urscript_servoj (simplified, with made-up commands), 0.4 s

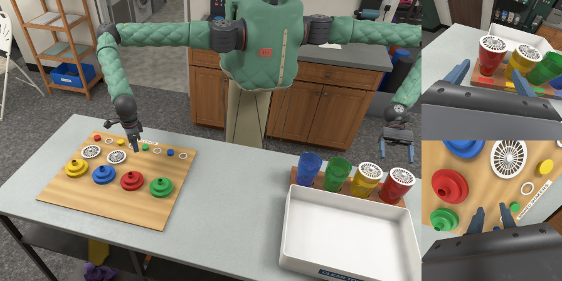R joints 86 104 -95 117 -93 81 -91, 474 -700 105, 0 1 -100, -97 -24 0, 35. L joints 96 73 -117 123 -4 -26 -88, 766 316 154, 85 -39 -34, -42 -91 0, 92. Torso joints 740. Base. Camera 1441 -554 987, -73 14 -67, 18 98 1
right: servoj([1.5043, 1.8078, -1.6650, 2.0355, -1.6253, 1.4151, -1.5869])
right: rq_move(174)
left: servoj([1.6804, 1.2656, -2.0466, 2.1519, -0.0661, -0.4493, -1.5303])
left: rq_move(42)
set_torso([0.740])
set_base([0.000, 0.000, 0.0000])

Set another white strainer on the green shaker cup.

right: servoj([1.4895, 1.8700, -1.6877, 1.9277, -1.6200, 1.3783, -1.7772])
left: servoj([1.6789, 1.2650, -2.0463, 2.1504, -0.0673, -0.4485, -1.5295])
